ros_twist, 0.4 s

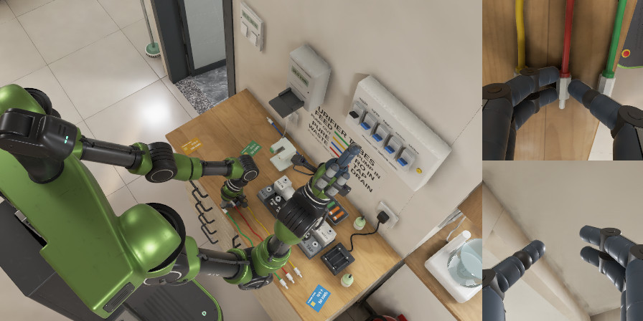R 394 -437 1813, -9 -21 97, -99 -9 -11, 34, tips 0 -26 145, 12 25 147, -12 25 147. L 484 -43 876, 2 -1 -100, -98 22 -2, 8, tips 0 13 144, 12 -12 146, -12 -11 146. Base. Camera -8 -566 2511, 35 34 -87, 67 -74 -1

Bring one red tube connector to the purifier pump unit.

right_twist: {linear: {x: 0.054, y: -0.024, z: -0.044}, angular: {x: 0.12, y: 0.28, z: 0.28}}
right_gripper: {position: 0.034}
right_thumb: {thumb_x: 0.000, thumb_y: 0.000, thumb_z: 0.000}
right_index: {index_x: 0.000, index_y: 0.000, index_z: 0.000}
right_middle: {middle_x: 0.000, middle_y: 0.000, middle_z: 0.000}
left_twist: {linear: {x: -0.001, y: 0.000, z: 0.034}, angular: {x: -0.09, y: -0.43, z: 0.00}}
left_gripper: {position: 0.000}
left_thumb: {thumb_x: 0.000, thumb_y: 0.000, thumb_z: 0.000}
left_index: {index_x: 0.000, index_y: 0.000, index_z: 0.000}
left_middle: {middle_x: 0.000, middle_y: 0.000, middle_z: 0.000}
cmd_vel: {linear: {x: 0.000, y: 0.000}, angular: {z: 0.000}}
